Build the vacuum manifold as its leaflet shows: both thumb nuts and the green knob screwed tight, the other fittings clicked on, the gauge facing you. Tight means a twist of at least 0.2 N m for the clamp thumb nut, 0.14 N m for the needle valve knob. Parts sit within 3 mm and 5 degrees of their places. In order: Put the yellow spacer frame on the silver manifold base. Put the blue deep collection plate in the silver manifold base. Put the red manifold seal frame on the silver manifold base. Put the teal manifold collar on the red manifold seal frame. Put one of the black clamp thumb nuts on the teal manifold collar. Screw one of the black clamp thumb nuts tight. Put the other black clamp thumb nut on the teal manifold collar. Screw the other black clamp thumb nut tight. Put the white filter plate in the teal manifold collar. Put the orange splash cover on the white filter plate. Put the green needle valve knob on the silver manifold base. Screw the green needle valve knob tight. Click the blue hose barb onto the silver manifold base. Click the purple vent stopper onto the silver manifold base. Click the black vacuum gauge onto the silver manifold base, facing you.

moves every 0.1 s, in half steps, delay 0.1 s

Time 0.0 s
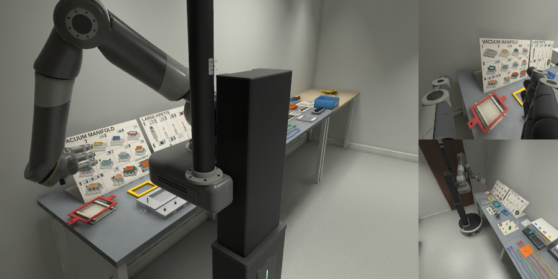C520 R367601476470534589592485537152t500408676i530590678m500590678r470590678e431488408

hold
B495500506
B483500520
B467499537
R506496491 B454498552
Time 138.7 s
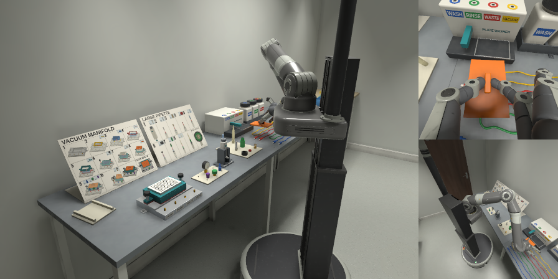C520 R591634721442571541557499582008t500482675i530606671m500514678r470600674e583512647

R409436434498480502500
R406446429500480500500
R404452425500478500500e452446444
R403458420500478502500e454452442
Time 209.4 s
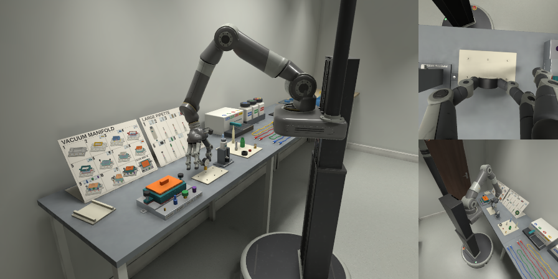C520 R490644576526594479438500422035t500469675i530600675m500528677r470597676e519496566

R467446427
R459454407
R455466394
R452474389498500500500e501504443
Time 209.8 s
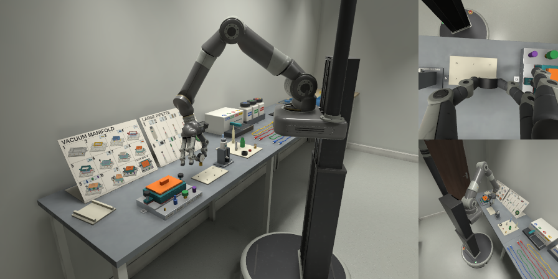C520 R484633561526594479438500422035t500469675i530599675m500528677r470597676e523489557

R452482389e496514444
R450488389e494520448
R450492389e491526449
R450498387e489532451
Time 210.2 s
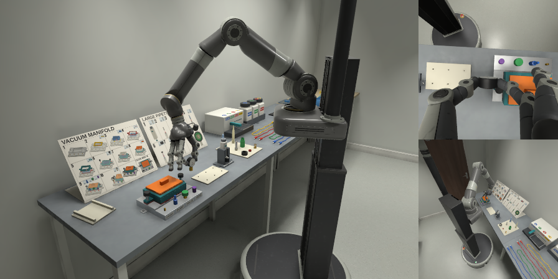C520 R473628537527594478438500422035t500469675i530599675m500528677r470597676e522492545

R450504387e485538452
R452510389e483546452
R453516393e484552454
R456522400e484560456
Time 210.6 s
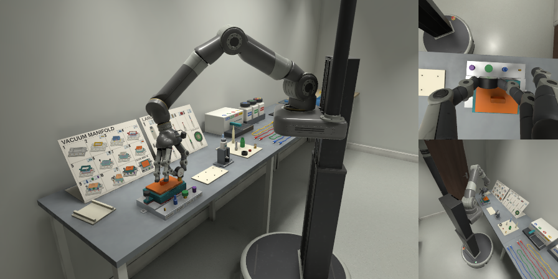C520 R462629512527594479438500422035t500469675i530599675m500528677r470597676e519501534

R460526413497500504500e485560462
R467530428
R476534446
R483536462
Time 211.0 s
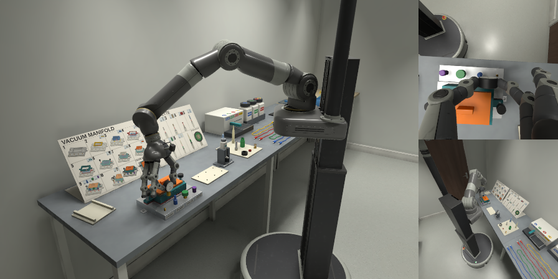C520 R453634492527594478438499421035t500469675i530599675m500528677r470597676e515515525

R490532480
R493524493
R498514500
R500504500
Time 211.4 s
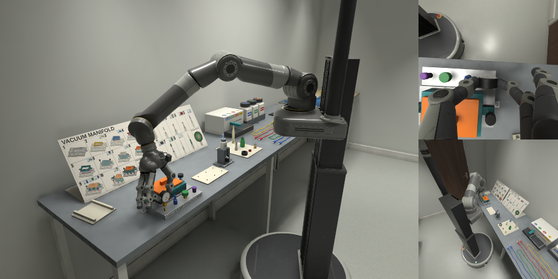C520 R450641486526594478438499422035t500469675i530599675m500528677r470597676e513523522

hold
hold
hold
R500502502500502500500
R498506500
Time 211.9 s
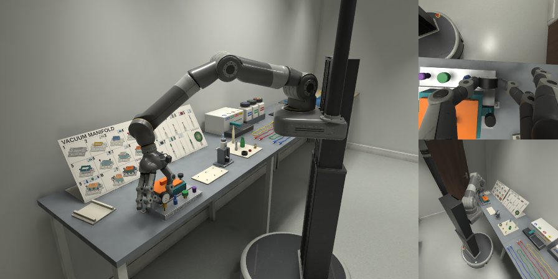C520 R450642486526594478438498422035t500469675i530599675m500528677r470597676e513523523

R498510500
R500512500
R502510502
R500506502
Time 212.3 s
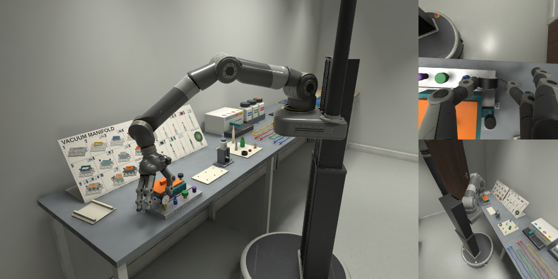C520 R450644486526594477437499422035t500469675i530599675m500528677r470597676e513525523

R500504500
hold
hold
hold
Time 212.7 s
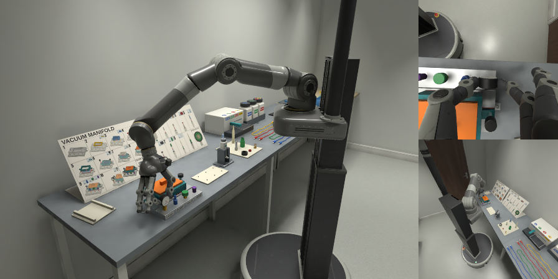C520 R450645486526594477437498422035t500469675i530599675m500528677r470597676e512526523

R500506500
R500514500
R500516500
R500516500
R500518500
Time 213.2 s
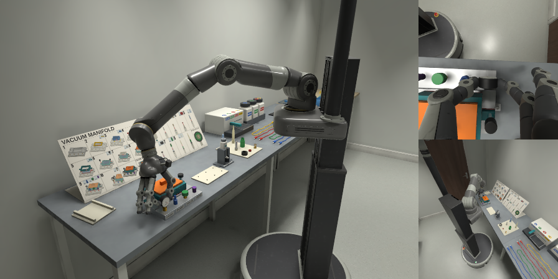C520 R450646486526594477437498422035t500470675i530599675m500528677r470597676e512527523

R500522500
R500524500
R500526500
R500528500
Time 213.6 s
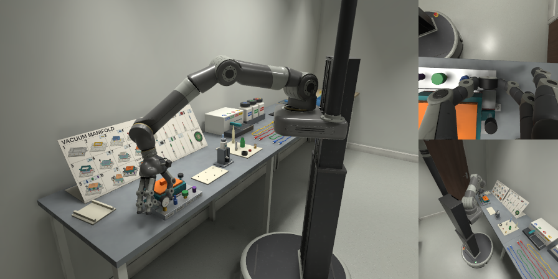C520 R450646486526594477437498422035t500470674i530599675m500528677r470597676e512528523

R500530500
hold
hold
R500516500
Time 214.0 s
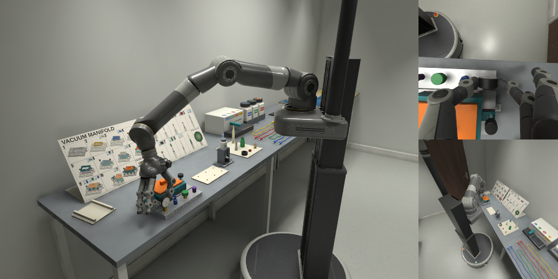C520 R450647486526594477437498422035t500470674i530599675m500528677r470597676e512528523

R500504500
R500498500
R500494500
R500494500500500500500
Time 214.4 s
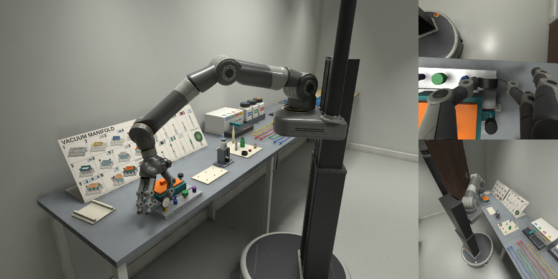C520 R450646486526594477437499422035t500470674i530599675m500528677r470597676e512527523

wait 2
R500496500t500519494m500471489
Rt500501500m500499500
Rt500499500m500501500
R500498500t500498500m500502500
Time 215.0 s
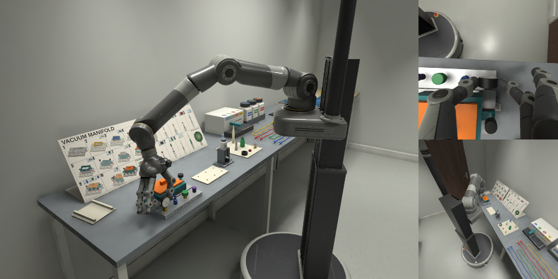C520 R450646486526594477437498422038t500468675i530599675m500529678r470597676e512527523

Rt500497499m500503499
Rt500495500i500507496m500506500r500508496
Rt500494500i500514491r500516491
Rt500496501i500515490r500520487
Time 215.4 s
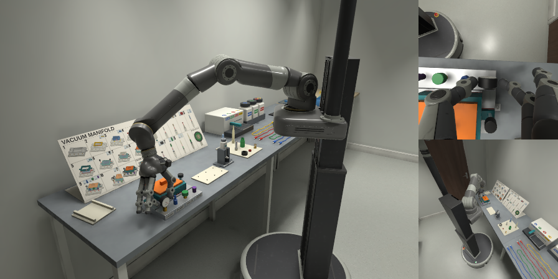C520 R450646486526594477437499422047t500464675i530602673m500534677r470601674e512526523

Rt500498501i500515490r500516488
R500492500i500513490
R502482500m500501500r500508494
R504464499i500505495
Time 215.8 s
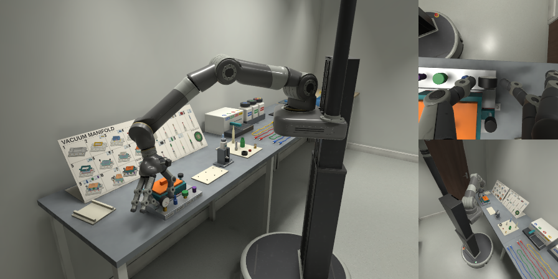C520 R450645486526594477437499422052t500461676i530621661m500536678r470620661e512526523

R507448495r500504497
R515434487i500502498
R524428480e527444485
R527430477
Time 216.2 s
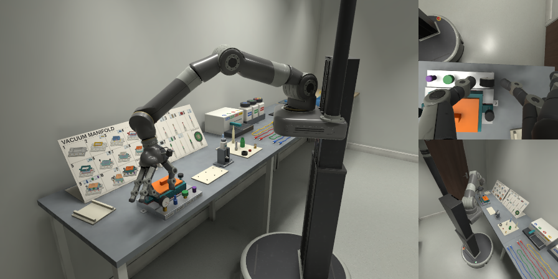C520 R452633484525594477437498422053t500461676i530624657m500537678r470625657e515517523

R527438479
R522450480
R519464483
R514480489
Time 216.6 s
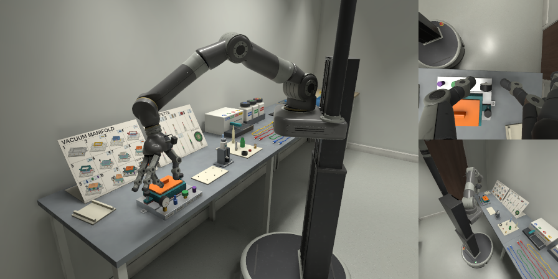C520 R458620480525594477437498422053t500461676i530625656m500537678r470625657e521506520

R510492492
hold
hold
hold
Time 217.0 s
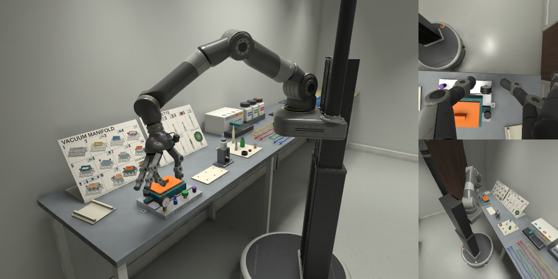C520 R460619478526594478437499422053t500461676i530625656m500537678r470625657e523504519

hold
hold
hold
hold
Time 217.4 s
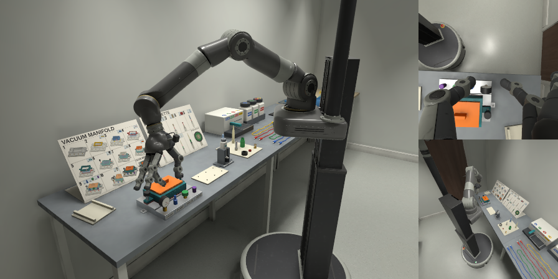C520 R460619478526594478437499422053t500461676i530625656m500537678r470625657e523504519

hold
hold
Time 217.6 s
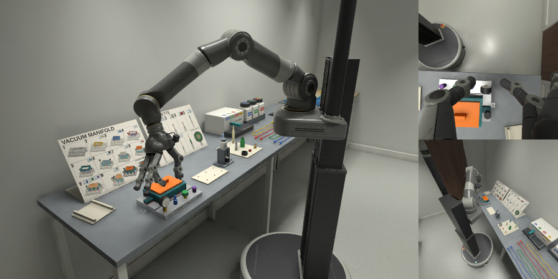C520 R460619478526594478437499422053t500461676i530625656m500537678r470625657e523504520

hold
hold
hold
hold
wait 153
done
